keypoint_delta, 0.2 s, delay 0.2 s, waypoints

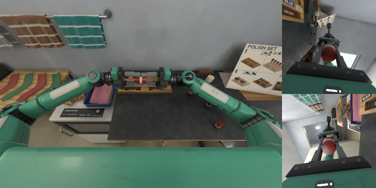R 14 326 348, -100 0 0, 0 100 -1, 45. L -15 326 350, 100 0 1, 0 -100 0, 46. Base. Head 0 52. Camera 1393, 0 79 61, 100 0 0

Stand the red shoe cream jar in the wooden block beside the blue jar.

R499500500501483500501517500 L500500500499506500499494500 B500500500
